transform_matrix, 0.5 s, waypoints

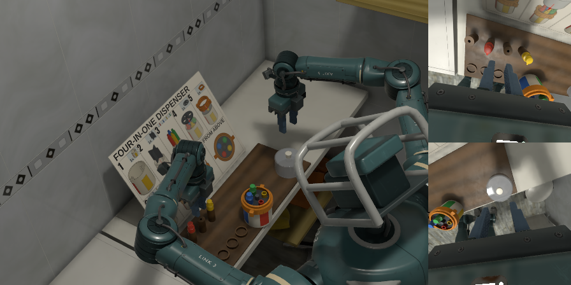R 549 -270 190, -1 0 -100, 13 -99 0, 38. L 529 84 128, 1 0 -100, 30 -95 0, 19. Base. Camera -467 706 1450, 60 -42 -68, -64 -76 -9
right matrix: 0.991 0.134 -0.006 0.549 0.134 -0.991 -0.002 -0.270 -0.007 0.001 -1.000 0.190; gripper: 0.038
left matrix: 0.954 0.300 0.006 0.529 0.300 -0.954 0.001 0.084 0.006 0.001 -1.000 0.128; gripper: 0.019
base: 0.000 0.000 0.000

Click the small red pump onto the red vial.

right matrix: 0.991 0.134 -0.007 0.549 0.134 -0.991 -0.002 -0.270 -0.007 0.001 -1.000 0.190
left matrix: 0.966 0.260 0.006 0.536 0.260 -0.966 0.000 0.116 0.006 0.001 -1.000 0.113
